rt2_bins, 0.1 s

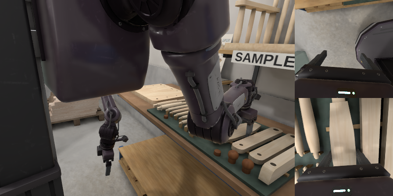R 638 -145 799, 19 -3 -98, -18 -98 0, 73. L 188 269 574, -1 23 -97, -29 -93 -21, 110. Base. Camera -93 -385 1162, 60 73 -32, 78 -63 3

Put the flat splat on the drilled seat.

0 128 128 128 128 128 128 177 128 128 128 128 128 128 0 128 128 128
